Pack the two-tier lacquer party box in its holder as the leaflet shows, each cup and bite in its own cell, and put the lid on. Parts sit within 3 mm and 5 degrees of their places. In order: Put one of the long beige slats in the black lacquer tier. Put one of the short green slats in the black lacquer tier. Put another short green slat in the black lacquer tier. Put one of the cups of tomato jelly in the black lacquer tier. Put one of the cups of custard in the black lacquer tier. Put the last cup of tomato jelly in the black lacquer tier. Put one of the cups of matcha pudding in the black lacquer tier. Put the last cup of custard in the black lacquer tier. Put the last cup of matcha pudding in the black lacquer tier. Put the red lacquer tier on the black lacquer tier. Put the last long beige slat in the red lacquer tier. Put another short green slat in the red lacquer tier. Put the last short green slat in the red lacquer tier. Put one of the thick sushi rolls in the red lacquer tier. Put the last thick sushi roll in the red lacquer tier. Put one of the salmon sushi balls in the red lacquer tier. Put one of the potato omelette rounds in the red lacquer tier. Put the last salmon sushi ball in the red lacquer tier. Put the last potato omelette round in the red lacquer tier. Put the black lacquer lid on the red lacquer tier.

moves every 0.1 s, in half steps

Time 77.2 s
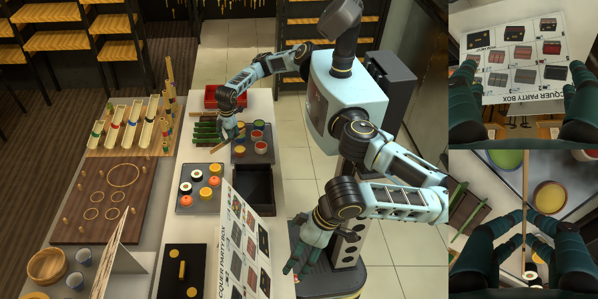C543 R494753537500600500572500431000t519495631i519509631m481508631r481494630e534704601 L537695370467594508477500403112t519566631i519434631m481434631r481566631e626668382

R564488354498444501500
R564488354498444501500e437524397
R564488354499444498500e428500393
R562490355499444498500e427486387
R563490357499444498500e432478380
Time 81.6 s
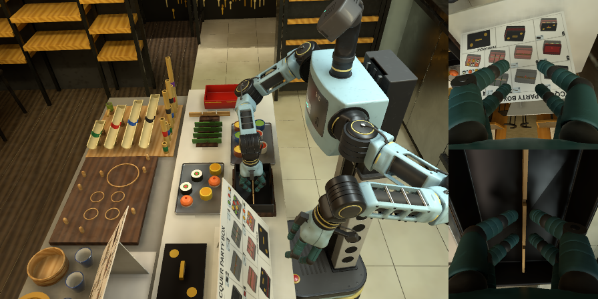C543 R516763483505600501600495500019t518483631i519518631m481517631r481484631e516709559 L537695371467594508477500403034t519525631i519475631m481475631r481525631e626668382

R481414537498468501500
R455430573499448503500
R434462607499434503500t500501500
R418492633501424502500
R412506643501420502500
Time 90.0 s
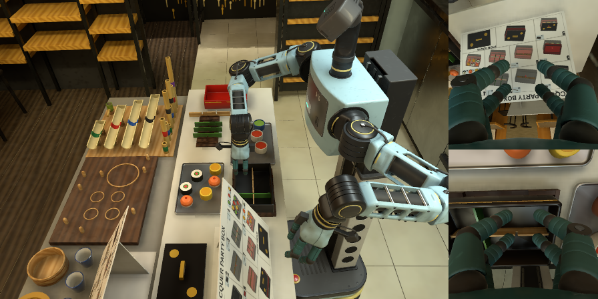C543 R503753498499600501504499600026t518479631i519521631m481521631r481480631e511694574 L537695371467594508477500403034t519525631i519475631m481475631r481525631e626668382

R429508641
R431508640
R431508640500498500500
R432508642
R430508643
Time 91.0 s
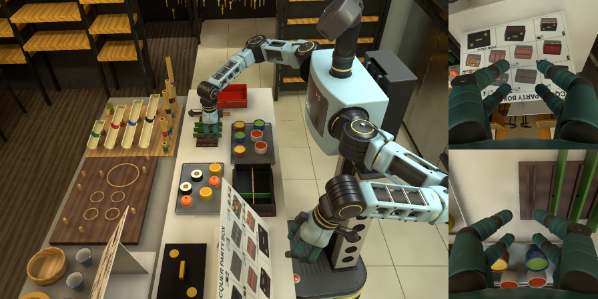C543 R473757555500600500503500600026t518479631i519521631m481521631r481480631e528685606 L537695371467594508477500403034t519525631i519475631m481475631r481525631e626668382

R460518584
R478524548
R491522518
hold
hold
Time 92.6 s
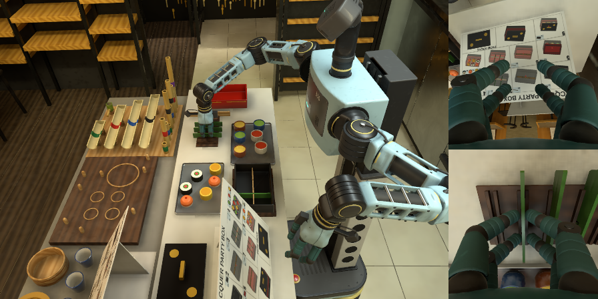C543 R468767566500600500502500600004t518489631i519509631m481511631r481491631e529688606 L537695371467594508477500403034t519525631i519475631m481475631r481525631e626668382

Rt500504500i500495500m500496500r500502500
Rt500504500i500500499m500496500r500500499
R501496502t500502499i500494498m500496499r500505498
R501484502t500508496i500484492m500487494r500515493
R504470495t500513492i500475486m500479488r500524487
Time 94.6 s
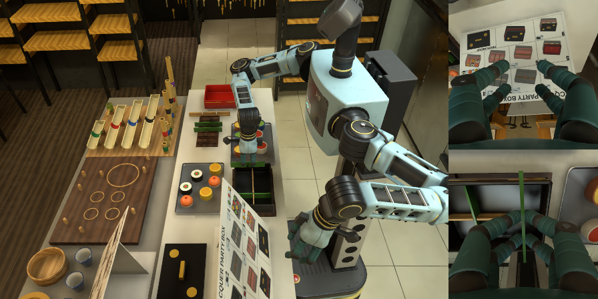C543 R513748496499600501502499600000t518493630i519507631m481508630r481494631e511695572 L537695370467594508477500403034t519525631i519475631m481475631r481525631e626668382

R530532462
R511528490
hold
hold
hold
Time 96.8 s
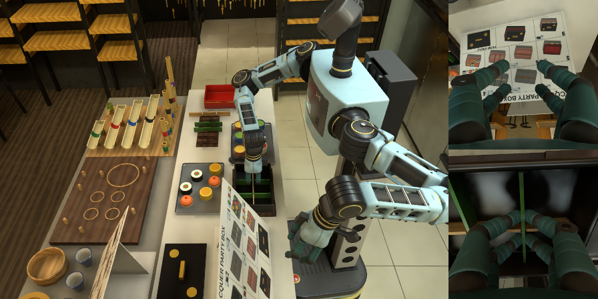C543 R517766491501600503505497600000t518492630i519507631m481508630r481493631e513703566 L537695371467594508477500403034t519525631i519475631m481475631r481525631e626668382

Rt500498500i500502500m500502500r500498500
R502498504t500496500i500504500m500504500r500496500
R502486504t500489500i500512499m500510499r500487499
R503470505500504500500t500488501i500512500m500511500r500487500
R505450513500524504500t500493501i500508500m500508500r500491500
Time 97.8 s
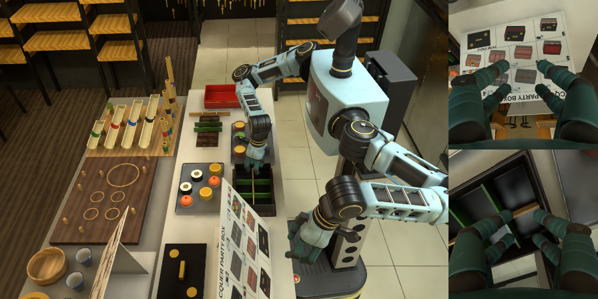C543 R519755501493600506548498588024t518480631i519520631m481521631r481479631e514701574 L537695371467594508477500403034t519525631i519475631m481475631r481525631e626668382

R523488587513590516500e509490543
R523490587516590514500e496466536
R522490585518590513500e485444532
R522490585518590509500e486436530
R521488588520590508500t500499500e491436534
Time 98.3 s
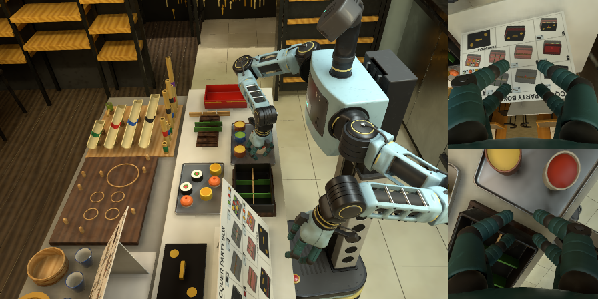C543 R523752519491597521591499541024t518480631i519520631m481521631r481479631e514695582 L537695371467594508477500403034t519525631i519475631m481475631r481525631e626668382

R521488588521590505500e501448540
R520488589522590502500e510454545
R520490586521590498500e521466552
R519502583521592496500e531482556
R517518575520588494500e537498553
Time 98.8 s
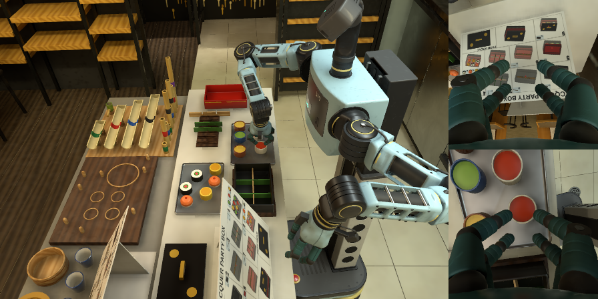C543 R527750536508593535598500478025t518479631i519520631m481521631r481479631e516686593 L537695371467594508477500403034t519525631i519475631m481475631r481525631e626668382

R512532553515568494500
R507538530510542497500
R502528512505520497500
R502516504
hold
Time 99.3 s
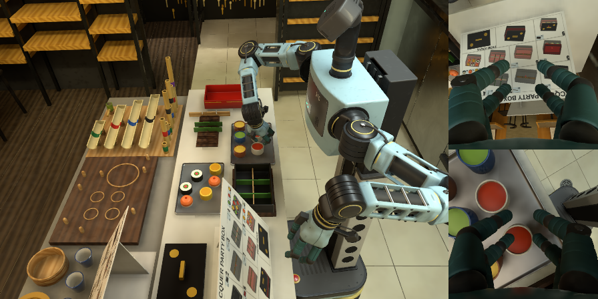C543 R529756543522590537586500448025t518479631i519520631m481521631r481479631e520688597 L537695371467594508477500403034t519525631i519475631m481475631r481525631e626668382

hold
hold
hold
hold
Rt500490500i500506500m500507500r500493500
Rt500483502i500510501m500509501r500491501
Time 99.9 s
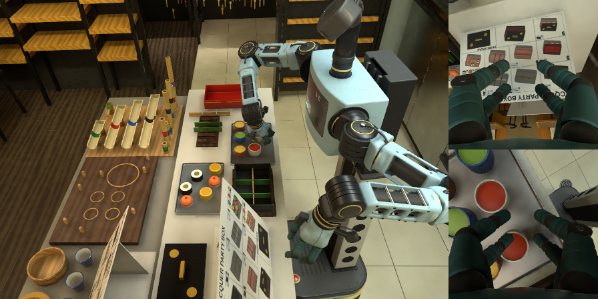C543 R529756543522590537586500448033t518474631i519523631m481524631r481476631e520688597 L537695371467594508477500403034t519525631i519475631m481475631r481525631e626668382

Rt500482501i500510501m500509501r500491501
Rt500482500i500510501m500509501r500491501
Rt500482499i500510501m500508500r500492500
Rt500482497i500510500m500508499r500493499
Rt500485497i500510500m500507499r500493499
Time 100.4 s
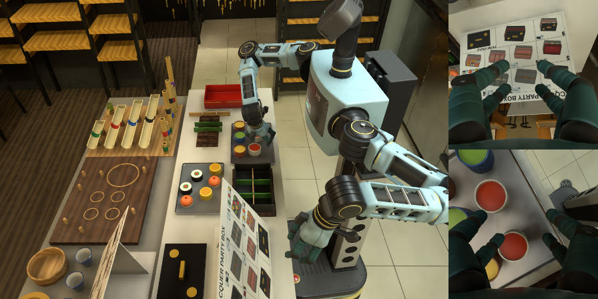C543 R529756543522590537586500448078t518444631i519538632m481536631r481464631e520688597 L537695371467594508477500403034t519525631i519475631m481475631r481525631e626668382

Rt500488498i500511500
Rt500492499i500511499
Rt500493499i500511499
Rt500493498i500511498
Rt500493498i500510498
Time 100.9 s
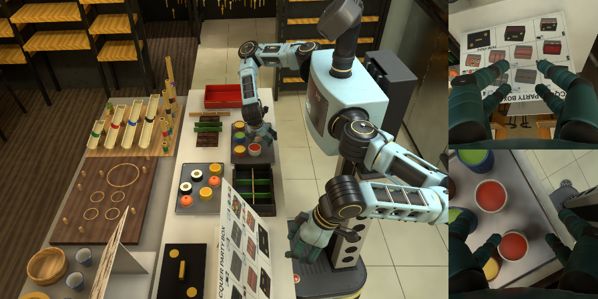C543 R529756543522590537586500448108t518430628i519554631m481540631r481461631e520688597 L537695371467594508477500403034t519525631i519475631m481475631r481525631e626668382

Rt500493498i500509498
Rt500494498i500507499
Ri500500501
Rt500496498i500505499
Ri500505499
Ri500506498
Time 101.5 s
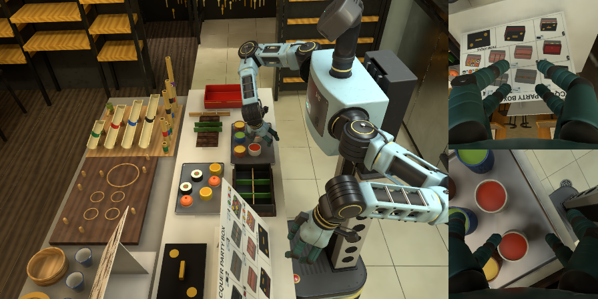C543 R529756543522590537586500448112t518421625i519563630m481540631r481461631e520688597 L537695371467594508477500403034t519525631i519475631m481475631r481525631e626668382

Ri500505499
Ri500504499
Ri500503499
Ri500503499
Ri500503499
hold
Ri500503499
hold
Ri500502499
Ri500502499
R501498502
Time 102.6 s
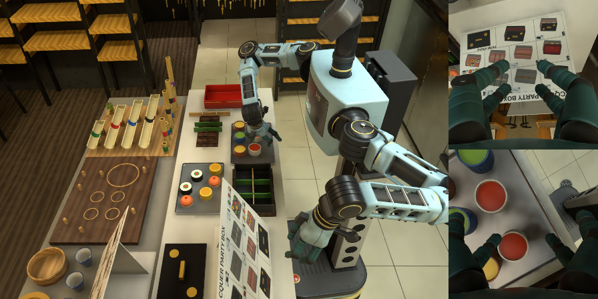C543 R529756543522590537586500448112t518421624i519573627m481540631r481461631e520688597 L537695371467594508477500403034t519525631i519475631m481475631r481525631e626668382

R501488502500502500500
R497478499500508500500i500501500
R479478491500526500500i500501500
R460488480500542500500i500501500
R459506481500542500500i500502500
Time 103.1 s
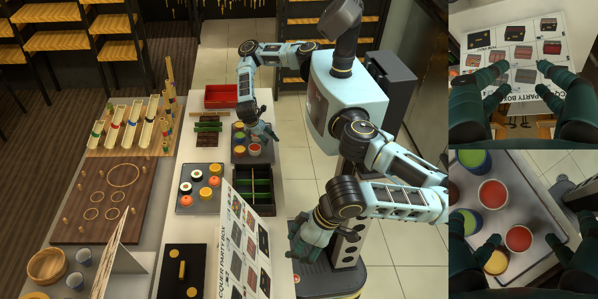C543 R525753541528590533577500436112t518421624i519574626m481540631r481460631e520687597 L537695371467594508477500403034t519525631i519475631m481475631r481525631e626668382

R473520487500532500500i500502499
R489520497i500503499
R498512501499508503500i500503498
Ri500503499
Ri500503499
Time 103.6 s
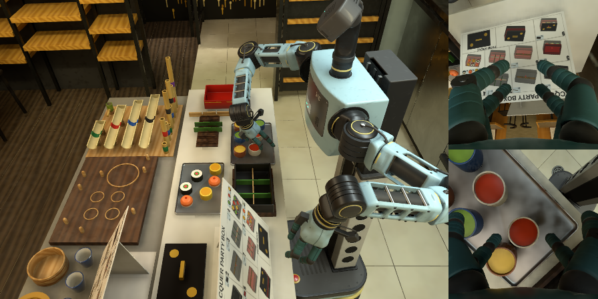C543 R522756540531590530569500428112t518421624i519579625m481540631r481460631e520688596 L537695371467594508477500403034t519525631i519475631m481475631r481525631e626668382

hold
hold
R501504502
R503512501
R503522501
R503530501
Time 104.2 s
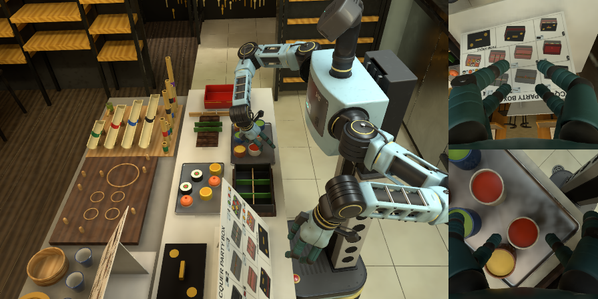C543 R522758540531590530569500428112t518421624i519580624m481540631r481460631e520689596 L537695371467594508477500403034t519525631i519475631m481475631r481525631e626668382

R501528502
R501522502
R501514502
hold
hold
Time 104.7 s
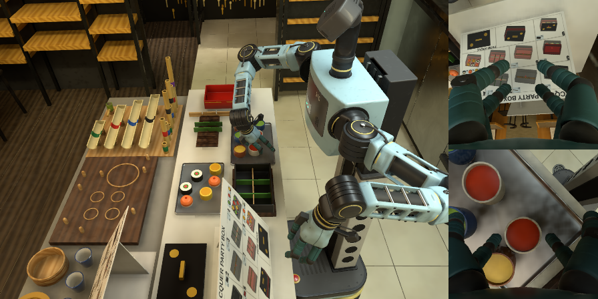C543 R522762540530591530569500428112t518421624i519580624m481540631r481460631e520690595 L537695371467594508477500403034t519525631i519475631m481475631r481525631e626668382

hold
hold
Rm500494500r500506500
hold
Rr500506500
Rm500495500r500505500
Rm500496500r500505500
Rm500496500r500505500
Rm500496500r500505500
hold
Rm500496500
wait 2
R503486501
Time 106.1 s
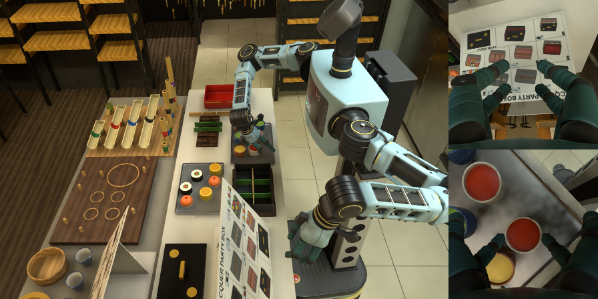C543 R522762540530591530569500428112t518421624i519580624m481533631r481467631e520690595 L537695371467594508477500403034t519525631i519475631m481475631r481525631e626668382

R502470499500498500500
R499442494500486500500
R497422481500470500500
R488420452501448497500e450462438
R481434420503430496500e426446394
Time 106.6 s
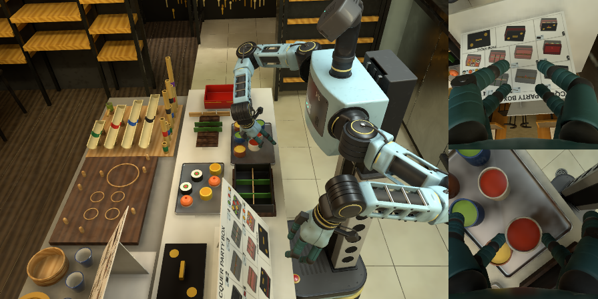C543 R522751537526591533579500438112t518421624i519580624m481533631r481468632e517686593 L537694371467594508477500403034t519525631i519475631m481475631r481525631e626668382

R473456397504418498500e420432359
R469470385504414500500e433432341
R470478382503414501500e453432342
R470480382502414499500e473442349
R470480382500414500500
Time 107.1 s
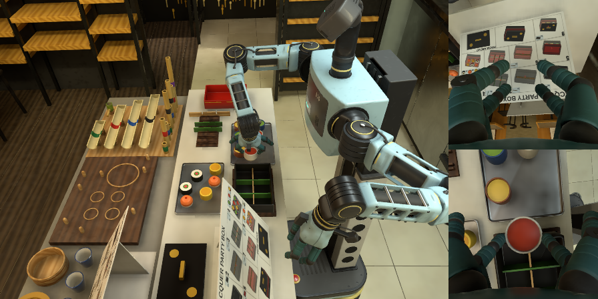C543 R515744514503589546600500494112t518421624i519580624m481533631r481468632e504673562 L537695370467594508477500403034t519525631i519475631m481475631r481525631e626668382

R470482382500414500500
R470484382499414503500
R469492385499414503500
R475522405499420503500
R484550430499428503500
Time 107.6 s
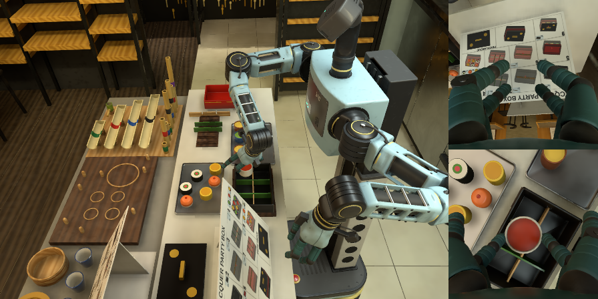C543 R508742490476588541585499552112t518421624i519580624m481533631r481468632e506669538 L537695370467594508477500403034t519525631i519475631m481475631r481525631e626668382

R491562462499450503500
R496554484
R500532496
R501516502
hold
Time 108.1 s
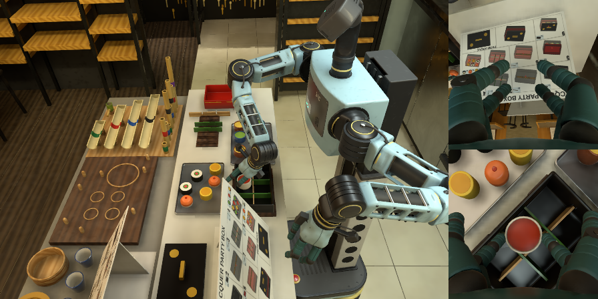C543 R506752484467588535572499569112t518421624i519580624m481533631r481468632e507673533 L537695371467594508477500403034t519525631i519475631m481475631r481525631e626668382

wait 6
R502498504
hold
hold
hold
R501504502
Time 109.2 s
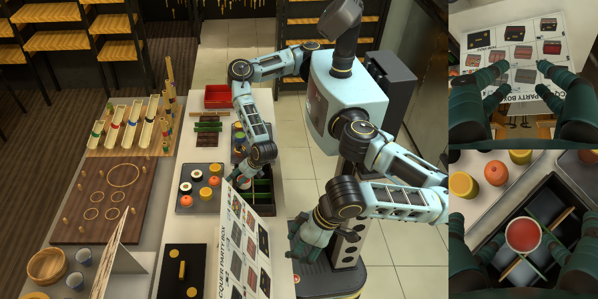C543 R506752484467588534572500569112t518421624i519580624m481533631r481468632e507673534 L537695371467594508477500403034t519525631i519475631m481475631r481525631e626668382

R501510502
R501520502
R503526501
R503528501
R503526501
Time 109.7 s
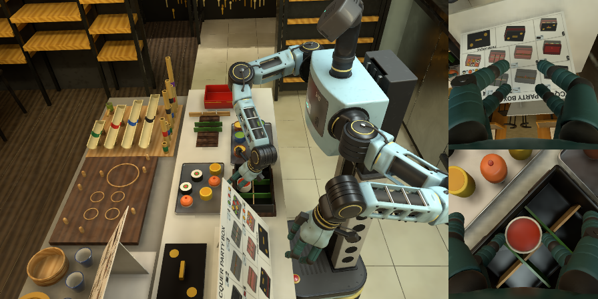C543 R506757484467588534572500569112t518421624i519580624m481533631r481468632e507676533 L537695371467594508477500403034t519525631i519475631m481475631r481525631e626668382

R501520502
R501514502
R503508501
hold
hold
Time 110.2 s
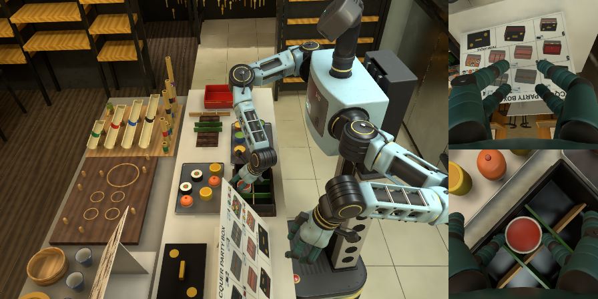C543 R506760484467588534572500569112t518421624i519580624m481533631r481468632e508677532 L537695371467594508477500403034t519525631i519475631m481475631r481525631e626668382

hold
Rm500502500r500496500
Rm500503500r500494500
Rm500504500r500494500
R502500504m500502500r500497500
Rr500501500
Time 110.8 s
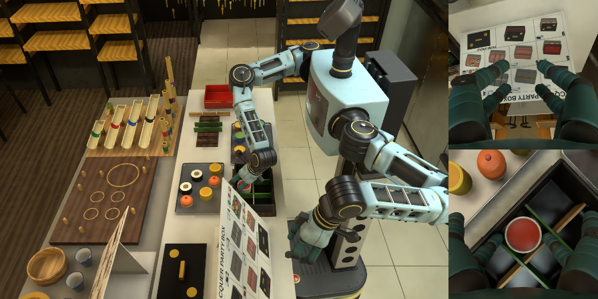C543 R506760484467588534572500569112t518421624i519580624m481536631r481462632e508677532 L537695371467594508477500403034t519525631i519475631m481475631r481525631e626668382

Rm500499500
hold
hold
hold
R501486502
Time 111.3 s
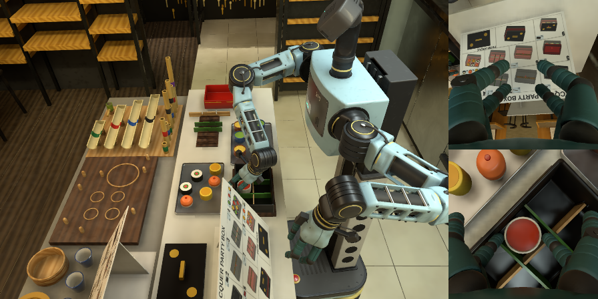C543 R506760484467588534572500569112t518421624i519580624m481535632r481464632e508677532 L537695371467594508477500403034t519525631i519475631m481475631r481525631e626668382

R500470504500502500500
R499444521499508498500
R501432545499514498500
R501446588497522499500
R500472624499530498500
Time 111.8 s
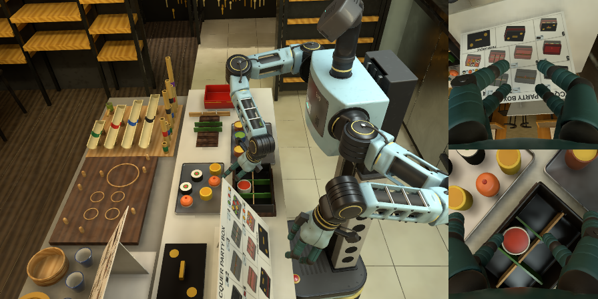C543 R506750493471589535577500563112t518421624i519580624m481535632r481464632e505672540 L537695370467594508477500403034t519525631i519475631m481475631r481525631e626668382

R499494649499534498500 L502498504
R498504661499538498500
R499508663500538500500
R499508663502538499500
R502508664501536497500e536484642
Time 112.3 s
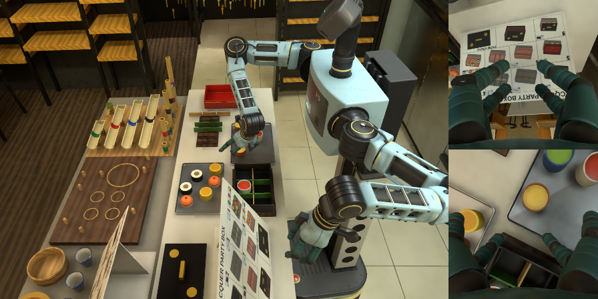C543 R505750525481590540591501542112t518421624i519580624m481535632r481464632e505669568 L537695371467594508477500403034t519525631i519475631m481475631r481525631e626668382

R502506664501536497500e550482643
R502506664499536498500
R501506662499538498500e587500649
R501508662499538498500e605520641
R503508661500538500500e621530633
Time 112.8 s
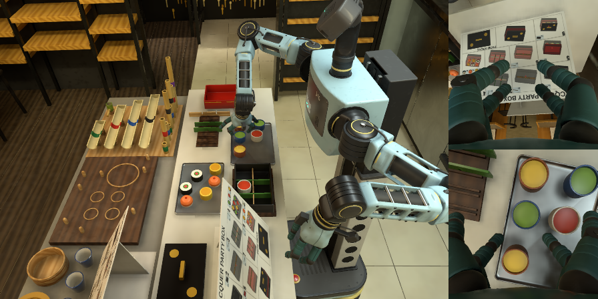C543 R505752558493591542599500517112t518421624i519580624m481535632r481464632e519667599 L537695371467594508477500403034t519525631i519475631m481475631r481525631e626668382

R502510655500534500500e628530611
R503512640502532499500e622532587
R504520602502524499500e581524552
R503526562503516501500
R501522529
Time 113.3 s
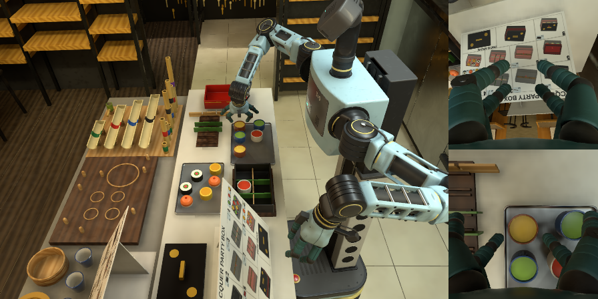C543 R505755580501591542600500499112t518421624i519580624m481535632r481464632e540673616 L537694371466594508477500403034t519525631i519475631m481475631r481525631e626668382

hold
hold
hold
hold
R502504499
R502510499
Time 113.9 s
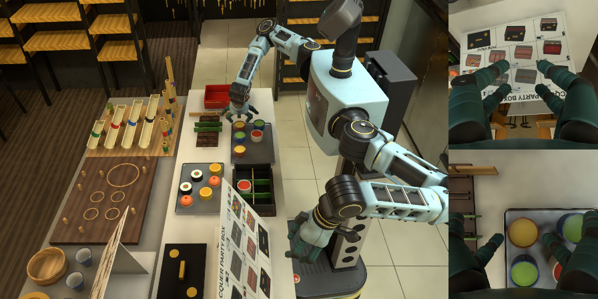C543 R505757581501591543600500498112t518421624i519580624m481535632r481464632e540673616 L537695371467594508477500403034t519525631i519475631m481475631r481525631e626668382

R502522499
R502528499
R503528501
R503522501
hold
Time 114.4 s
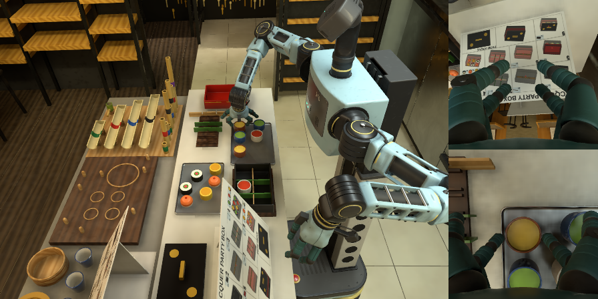C543 R505762581501590543600500498112t518421624i519580624m481535632r481464632e538674615 L537695371467594508477500403034t519525631i519475631m481475631r481525631e626668382

hold
hold
hold
Rm500494500r500506500
hold
Rm500494500r500506500
Rm500494499r500506499
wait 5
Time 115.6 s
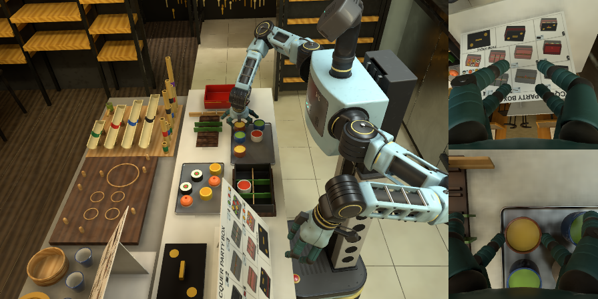C543 R505762581501591543600500498112t518421624i519580624m481532632r481467632e538675615 L537695371467594508477500403034t519525631i519475631m481475631r481525631e626668382

R501484502
R502466499500502500500
R505434484500508500500
R510414459502516499500
R517424416502524499500
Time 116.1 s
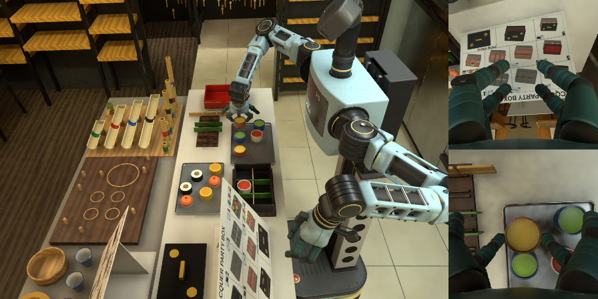C543 R506752577503590542600500493112t518421624i519580624m481532631r481467632e539673616 L537695371467594508477500403034t519525631i519475631m481475631r481525631e626668382

R526450378502530499500e405488435
R532476350504534498500e378494406
R535488337504536498500
R535492335502536499500
R538494336501536497500
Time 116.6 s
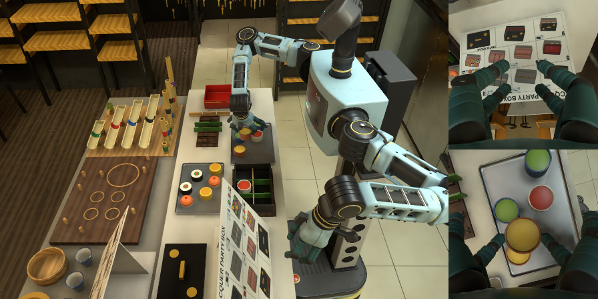C543 R512747546513589543595501469112t518421624i519580624m481532631r481467632e518672597 L537695371467594508477500403034t519525631i519475631m481475631r481525631e626669382

R540494335499536498500
R540496335499538498500
R539496333499538498500
R537496334499536498500
R538494336499536498500
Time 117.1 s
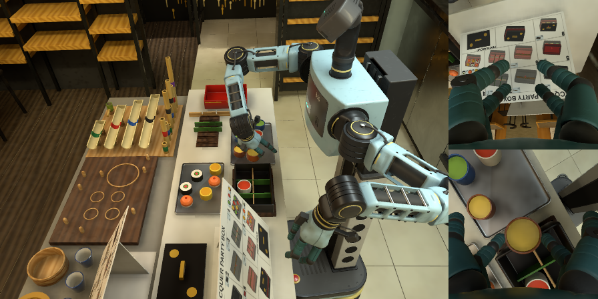C543 R520746512525588540584501446112t518421624i519580624m481532631r481467632e505678568 L537695371467594508477500403034t519525631i519475631m481475631r481525631e626669382

R539496337499536498500
R538506349499536498500
R534520367497532499500
R523534411498524501500
R513540452
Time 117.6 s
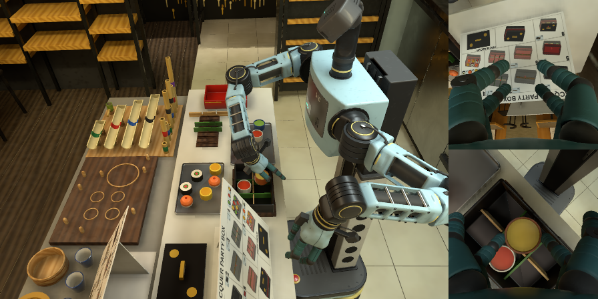C543 R526749485534588534571501429112t518421624i519580624m481532631r481467632e506684542 L537695370467594508477500403034t519525631i519475631m481475631r481525631e626669382

R506532486
hold
R503504501498502501500
hold
hold
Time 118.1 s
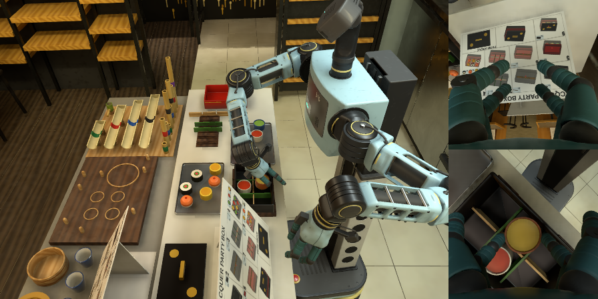C543 R527752484534588533569501428112t518421624i519580624m481532631r481467632e507686540 L537695371467594508477500403034t519525631i519475631m481475631r481525631e626669382

hold
hold
R501504502497500499500
R501510502
R501520502
R501526502
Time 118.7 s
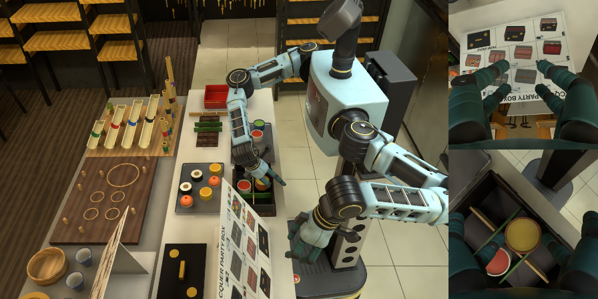C543 R527754484534588532569500428112t518421624i519580624m481532631r481467632e507687541 L537695371467594508477500403034t519525631i519475631m481475631r481525631e626669382

R501528502
R501524502
R502520504
R502516504
hold
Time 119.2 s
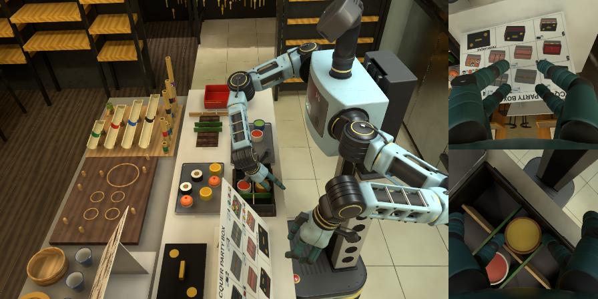C543 R527759484534588532569499428112t518421624i519580624m481532631r481467632e508689540 L537695371467594508477500403034t519525631i519475631m481475631r481525631e626669382

hold
hold
hold
Rm500505500r500497500
Rm500506500r500496500
Rm500506500r500495500
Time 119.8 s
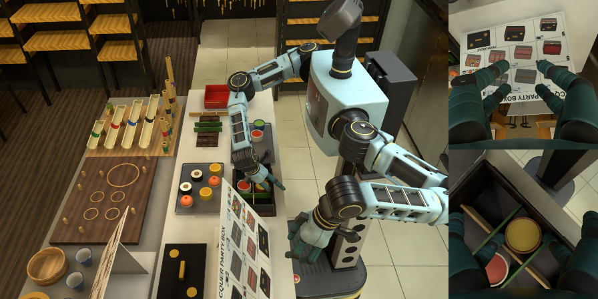C543 R526760484534588532569499428112t518421624i519580624m481535632r481465632e508690540 L537695371467594508477500403034t519525631i519475631m481475631r481525631e626669382

Rm500502500r500498500
Rm500499500r500501500
hold
hold
hold
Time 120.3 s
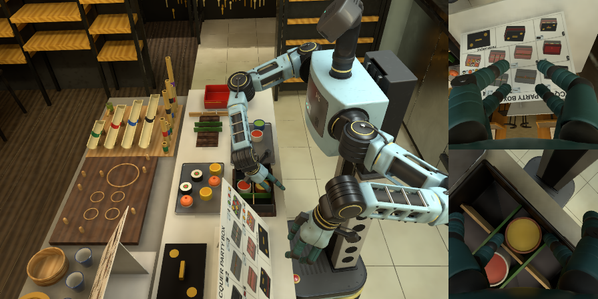C543 R526760484534588532569499428112t518421624i519580624m481536632r481464632e508690540 L537695371467594508477500403034t519525631i519475631m481475631r481525631e626669382

hold
R503484501
R502470508
R502458538500504500500
R502460573498508501500
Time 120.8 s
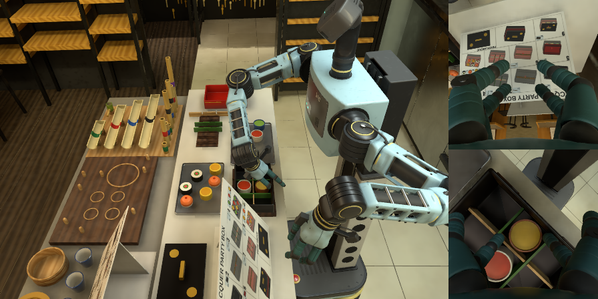C543 R526755486534588532568500427112t518421624i519580624m481536632r481465632e507688542 L537695370467594508477500403034t519525631i519475631m481475631r481525631e626669382

R502472616499512503500
R502486646499514503500
R502494664500516500500
R503500670500516500500
R504500672500516500500
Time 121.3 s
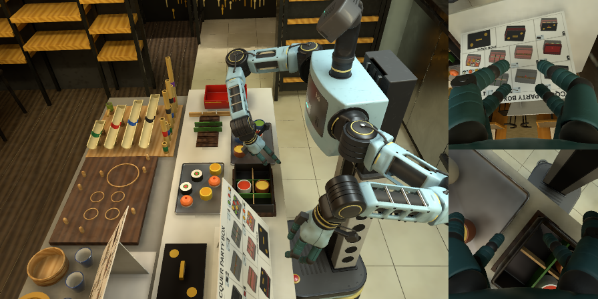C543 R526753516536590526560499420112t518421624i519580624m481536632r481465632e507683572 L537695371467594508477500403034t519525631i519475631m481475631r481525631e626669382

R504502672500514500500
R504500672500514500500
R503502670501514502500e606470647
R504502663501514502500e616472627
R505504648503514501500e616476604
